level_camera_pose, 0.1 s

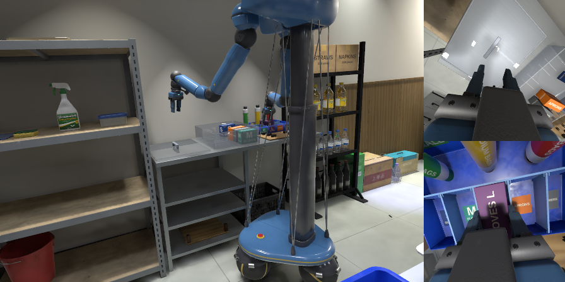R 436 341 2117, -13 94 31, 92 0 39, 57. L -258 158 1730, -13 99 11, 62 0 78, 42. Base. Camera 1234, -2 22 98, 100 7 0
R609585779487594531592500539057 L435540682487599511562500578042 B500500500

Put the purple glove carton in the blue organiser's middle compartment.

R609585779487594531592500539069
